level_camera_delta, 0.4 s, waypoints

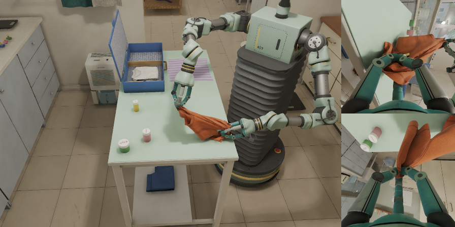R 29 792 968, -27 85 -45, 80 -6 -59, 1, tips 0 -5 147, 8 7 148, -7 6 149. L 262 975 963, -96 28 -4, -22 -81 -54, 0, tips 0 4 148, 6 -3 148, -5 -4 149. Base. Camera 1855, 0 66 75, 100 1 0

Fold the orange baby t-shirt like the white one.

R504500500500501501548t500532476i463476464m538476461 L520502502500501499556t500467475i462522461m540525457 B500500501
